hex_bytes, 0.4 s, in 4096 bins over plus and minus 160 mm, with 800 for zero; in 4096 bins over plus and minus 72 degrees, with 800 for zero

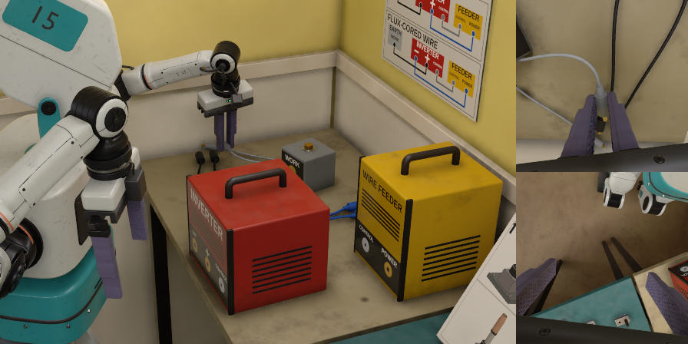R -200 738 1094, 6 99 9, 16 -10 98, 128. L -82 956 1936, -3 97 23, -88 8 -47, 16. Base. Camera 1066, 0 47 88, 100 0 0

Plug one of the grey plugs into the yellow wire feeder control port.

800800800800800800000C9D76C6778BA860BCCFFF800800800
